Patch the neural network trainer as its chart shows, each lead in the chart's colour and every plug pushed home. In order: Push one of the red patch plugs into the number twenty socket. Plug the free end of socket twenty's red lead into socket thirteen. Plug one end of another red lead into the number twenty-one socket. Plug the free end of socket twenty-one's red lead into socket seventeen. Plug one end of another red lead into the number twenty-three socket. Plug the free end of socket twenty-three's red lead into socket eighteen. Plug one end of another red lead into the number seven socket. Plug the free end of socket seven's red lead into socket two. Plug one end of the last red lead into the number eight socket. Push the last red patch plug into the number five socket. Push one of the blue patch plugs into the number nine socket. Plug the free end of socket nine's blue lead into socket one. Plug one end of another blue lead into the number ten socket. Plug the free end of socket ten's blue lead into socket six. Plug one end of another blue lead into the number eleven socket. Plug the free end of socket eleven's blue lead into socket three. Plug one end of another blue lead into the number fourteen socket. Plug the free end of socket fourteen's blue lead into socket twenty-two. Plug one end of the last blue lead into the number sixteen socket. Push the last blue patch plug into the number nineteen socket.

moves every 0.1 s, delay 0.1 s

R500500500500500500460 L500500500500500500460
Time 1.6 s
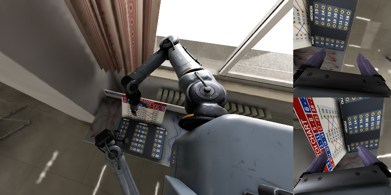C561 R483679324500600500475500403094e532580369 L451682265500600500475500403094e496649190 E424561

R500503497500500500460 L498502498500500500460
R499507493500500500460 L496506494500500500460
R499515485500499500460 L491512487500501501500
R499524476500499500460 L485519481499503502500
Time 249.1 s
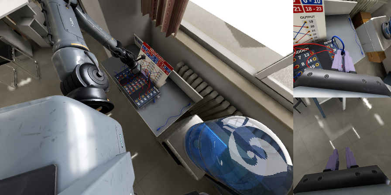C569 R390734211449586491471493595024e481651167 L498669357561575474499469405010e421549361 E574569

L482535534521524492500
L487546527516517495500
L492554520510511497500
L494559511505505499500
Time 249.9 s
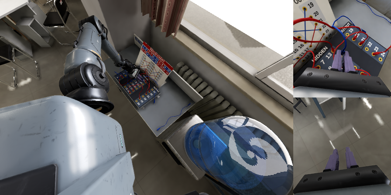C569 R392730212449586491472493596024e482648166 L492706372560576474461500408010e438577367 E574569

L499517500
L500508500
hold
hold
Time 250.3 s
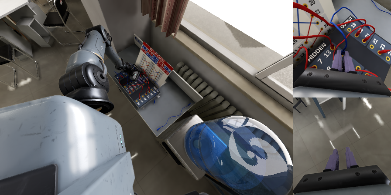C569 R392731212449586491472493596024e482648166 L492713372560576475462500408010e441586365 E574569

hold
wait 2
L500502501
L500504501
L500505501
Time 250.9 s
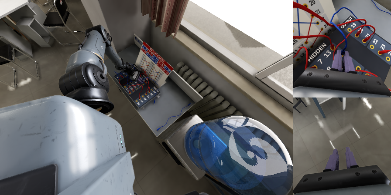C569 R392731212449586492472493596024e482648166 L492713372560576475462500408010e441587365 E574569

L500505500
L500504500
L500504500
L500504500
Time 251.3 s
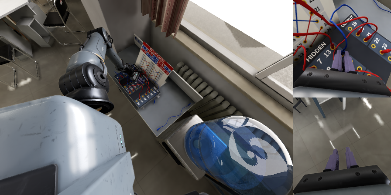C569 R392731212449586491472493596024e482648166 L492715373560576475462500408010e442589364 E574569

L500503500
L500503500
hold
hold
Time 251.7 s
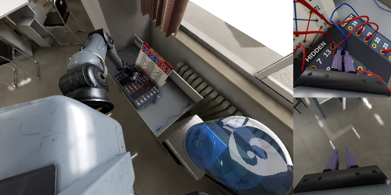C569 R390734211449586491471493595024e481651167 L488719373560576476463499407010e439593364 E574569

L500503500501500501500
L499507499
L498512499501500502500
L498514498501500503500
L497516497502500504500
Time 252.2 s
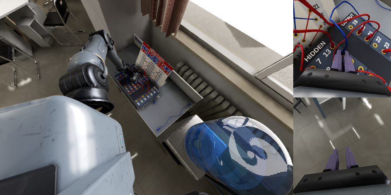C569 R390734212449586491471493595024e481651167 L488721373560576476463500407010e439595364 E574569

L497515497
L497514497
hold
hold
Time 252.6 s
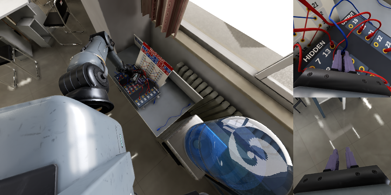C569 R390734212449586491471493595024e481652166 L488722373560576476462500407010e439596363 E574569

L498507499500499502500
L499501500500499501514
L500500501500499500500
hold
hold
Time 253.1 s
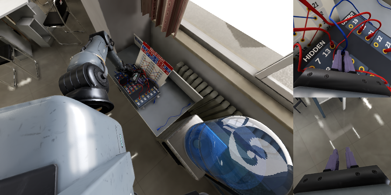C569 R392730212449586492472493596024e482648166 L492718372560576475462500408012e443592363 E574569

hold
hold
hold
L497495501500500501500
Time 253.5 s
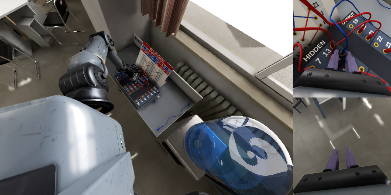C569 R392730212449586491472493596024e482648166 L492718373560576475462500408024e443592363 E574569

L493489503
L488480506502500504500
L484471507503500508500
L484460508504500511500
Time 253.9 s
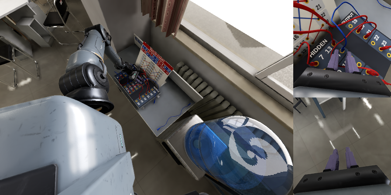C569 R392730212449586491472493596024e482648166 L488712374556580477462500408024e441585365 E574569

L485452506504500512500
L489445502500497508500
L493442499494493503500
L500443493487488500500e478457488
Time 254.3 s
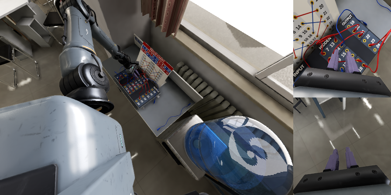C569 R392731212449586491472493596024e482648166 L482689376545587481466497406023e432561366 E574569

L508447485482483499500e478466486
L516458472478479501500e482478488
L523470463475477504500
L528482459474478506500
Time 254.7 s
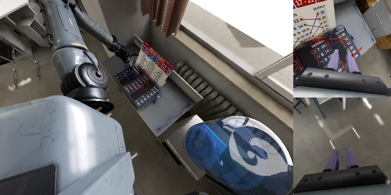C569 R392730212449586491472493596024e482648166 L486669367551581471493470405024e422545360 E574569

L530492457474479508500
L532500456475480512500
L532506456477481516500
L531512458481481520500
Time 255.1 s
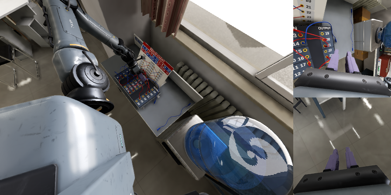C569 R390734211449586491471493595024e481651167 L496670349550575458530439427024e419551361 E574569

L529519462486482524500
L525525466492483527500
L522530472498483529500
L518534478505483529500
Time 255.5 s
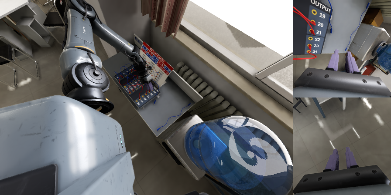C569 R390734211449586491471493595024e481651167 L507677334536582454565443449024e430565366 E574569

L514536482510484527500
L511538486514485525500
L509540489517487523500e560545491
L509543491519489519500
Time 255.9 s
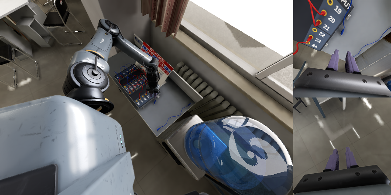C569 R390734211449586491471493595024e481651167 L514695325505597475593487466024e451586368 E574569

L507545493519491517500
L504544493515494513500
L503538494510498509500
L500528497505499505500
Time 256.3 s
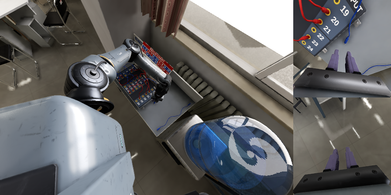C569 R392730212449586491472493596024e482648166 L521711320484599498596515476024e479600358 E574569

L501517498502500502500
L500508500501500501500
hold
hold
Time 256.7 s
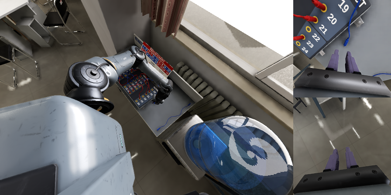C569 R392730212449586491472493596024e482648166 L521717319481598501595519477024e485606352 E574569

hold
hold
L501505502498500503500
L502510504496499506500
L504515505494498509500
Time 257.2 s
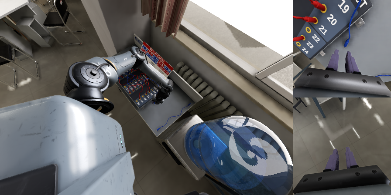C569 R392730212449586492472493596024e482648166 L521718320479598500595521477024e486607351 E574569

L505518506493498511500
L504518506493498512500
L503515506493498511500
L501511506495499506500
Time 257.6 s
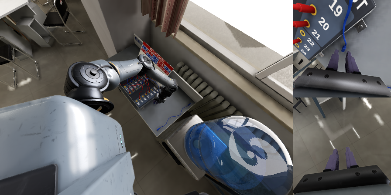C569 R392730212449586492472493596024e482648166 L523726323462592488591535477024e496612342 E574569

L499507506498500502500
L497505505500500501500
L499504503
L500503501
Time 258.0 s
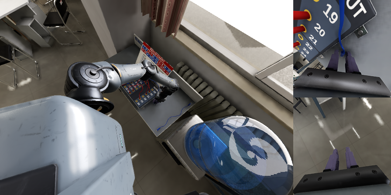C569 R392730212449586492472493596024e482648166 L522729325458589485589538476024e501615335 E574569

hold
hold
L500500500500500500476
hold
hold
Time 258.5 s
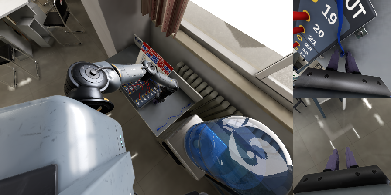C569 R392730212449586492472493596024e482648166 L522730325458590485589538476024e501615334 E574569

hold
hold
hold
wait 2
L499495501
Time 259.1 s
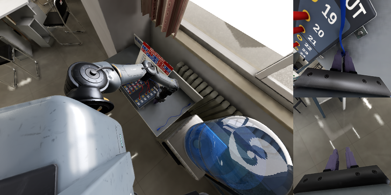C569 R392730212449586492472493596024e482648166 L522730325458590485589538476010e501615334 E574569

L497489502
L495482503499501499500
L493476504496504496500
L491471505491510490500
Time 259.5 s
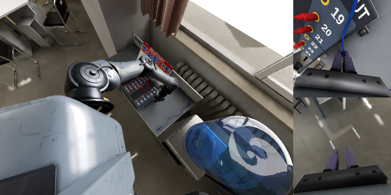C569 R392730212449586491472493596024e482648166 L521724325459590485590536474010e498612340 E574569

L489469505486516484500
L489470505484521479500
L490473504484524475500
L490474503485525473500
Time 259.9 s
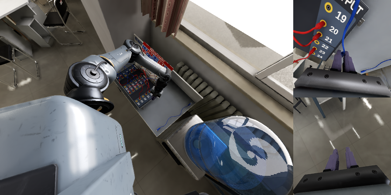C569 R392730212449586492472493596024e482648166 L517712328475594476586511450010e479601357 E574569

L489475504488526472500
L488476505492526470500
L486477506495527469500
L483479507498527469500
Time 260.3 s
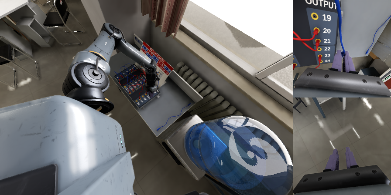C569 R392731212449586491472493596024e482648166 L511699330506593463549465420010e456586366 E574569

L481482508501526469500
L479486510504525469500
L478490511506525469500
L477497510509524469500
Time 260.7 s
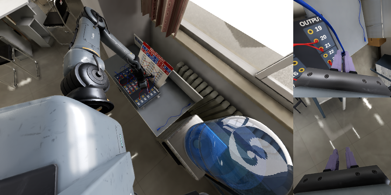C569 R392730212449586491472493596024e482648166 L503692334532585458495457410010e439571368 E574569

L478505510511523469500
L484518507513523469500
L490531504513521472500
L495538501510514481500
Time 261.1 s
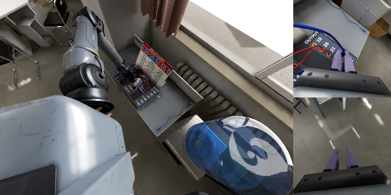C569 R392730212449586492472493596024e482648166 L495695337552573455452481414010e436570367 E574569

L498538500506507490500e515541495
L500529500
L502518501501500499500
L500509501
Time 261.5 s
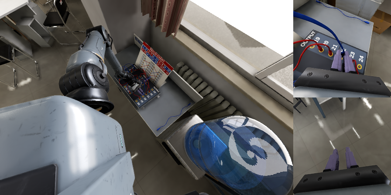C569 R390734211449586491471493595024e481651167 L491714338559567455440500420010e438590365 E574569

hold
hold
hold
hold
L500502500
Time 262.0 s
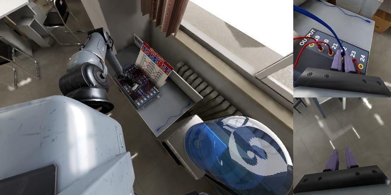C569 R390734211449586491471493595024e481651167 L491716339559567455440500420010e439592364 E574569

L500504501
L500505500
L500504500
L500504500
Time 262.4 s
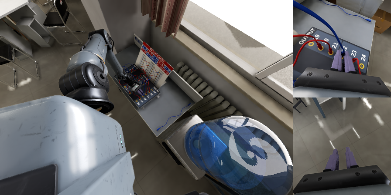C569 R390734211449586491471493595024e481651167 L491718339559567455440500420010e439594364 E574569

L500504500
L500504500
L500503500
L500502500
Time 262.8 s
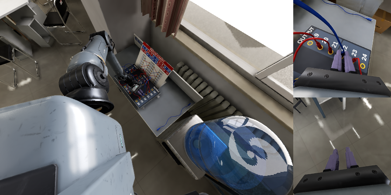C569 R390734211449586491471493595024e481651167 L491719339559567455440500420010e440595363 E574569

hold
hold
L499506500
L499512499501500502500
L498515499502500503500
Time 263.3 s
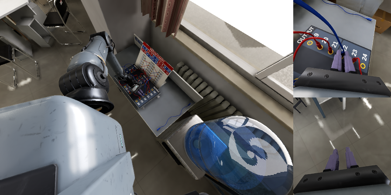C569 R390734211449586491471493595024e481651167 L491720339560566455440500420010e440596363 E574569

L497515499503499504500
L497515499
L497512499
hold
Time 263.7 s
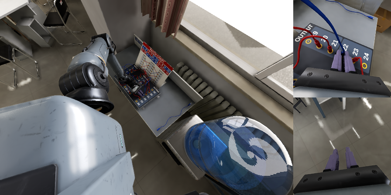C569 R390734212449586491471493595024e481651167 L491722338559568456440500420010e440598362 E574569

hold
L498506499501500501500
L500501500500500499513
L500499500499500499500
hold
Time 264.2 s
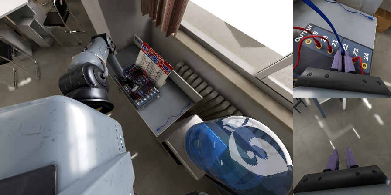C569 R392730212449586491472493596024e482648166 L494718338559567454439500421010e444594363 E574569

hold
hold
hold
L496496503
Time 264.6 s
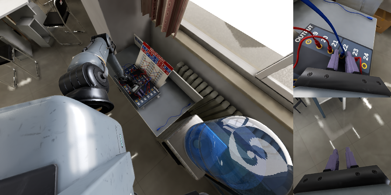C569 R392730212449586491472493596024e482648166 L494718338559567454439500421023e444594363 E574569

L492491506502500502500
L487483511505500506500
L483475514508499510500
L482466515511499515500
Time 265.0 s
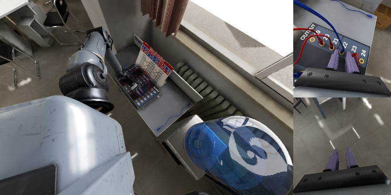C569 R392730212449586491472493596024e482648166 L490712341555573458439500421023e442588365 E574569

L484460508511500518500
L499463485505498515500
L514473462497493512500
L524486451487487512500
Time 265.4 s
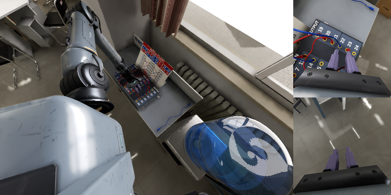C569 R390734212449586491471493595024e481651166 L483700340538587469444496418023e430569366 E574569

L526495451481482515500
L525500454479480519500
L525501455479480522500
L525503455481481525500
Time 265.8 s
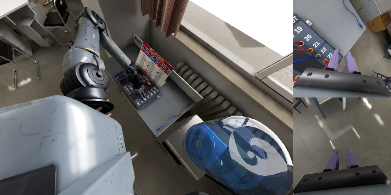C569 R390734211449586491471493595024e481651167 L494698319526585454473461412023e435575367 E574569

L525504455484482528500e539537498
L525505455489485531500e547537495
L525506456494487532500e554539489
L525508456501489532500e561539482
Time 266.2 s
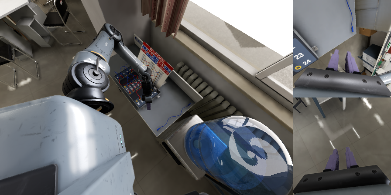C569 R392730212449586492472493596024e482648166 L506696300506581441511441420023e455587366 E574569

L524509456506491531500e566537474
L523512458513492527500e568533466
L521516460518493523500e568529458
L520523461521493517500
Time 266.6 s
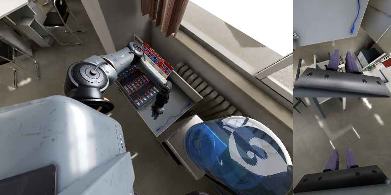C569 R390734211449586491471493595024e481651167 L516705280475583450550466420023e479607355 E574569

L519528462521494512500
L516530467516496507500
L512529474510497503500
L506522484505498501500
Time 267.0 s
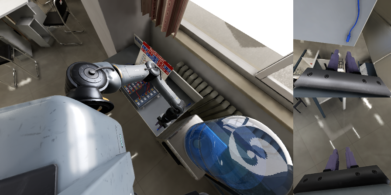C569 R392730212449586491472493596024e482648166 L526713263464589471559497419023e506613332 E574569

L503514492502500500500
L502507497
hold
hold
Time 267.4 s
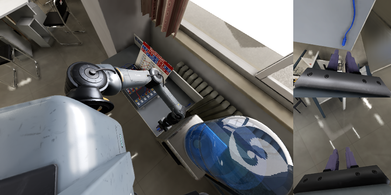C569 R392730212449586491472493596024e482648166 L527719260464589473560500420023e510617323 E574569

hold
L501504500499500501500
L502509500498500503500
L502514501497500504500
